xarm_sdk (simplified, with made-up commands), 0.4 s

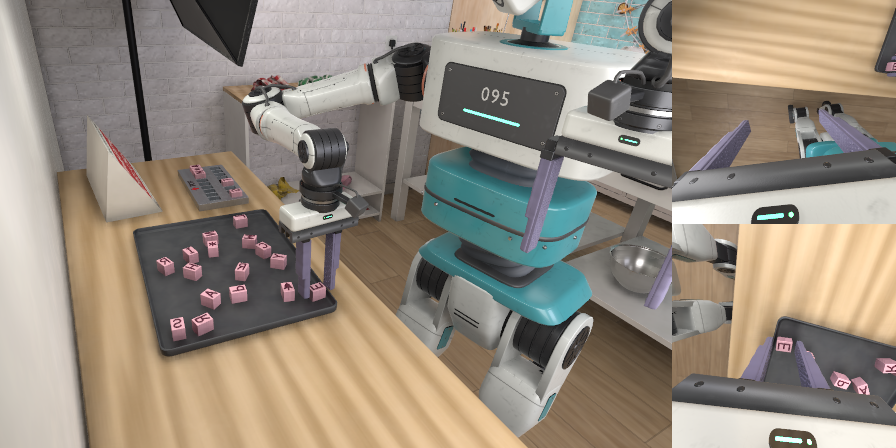R 361 -146 30, -1 0 -100, 99 -13 -1, 42. L 290 241 255, 0 0 -100, 4 -100 0, 128. Base. Camera 810 375 530, -60 -64 -48, -75 66 6
right.set_servo_cartesian([361.4, -146.1, 29.9, -179.6, 0.0, 82.3])
right.set_gripper_position(278)
left.set_servo_cartesian([290.0, 241.0, 254.6, -179.9, -0.1, 2.1])
left.set_gripper_position(850)
base.move(0.0, 0.0, 0.0)

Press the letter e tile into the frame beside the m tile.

right.set_servo_cartesian([361.6, -146.2, 28.3, -180.1, -0.1, 82.3])
right.set_gripper_position(41)
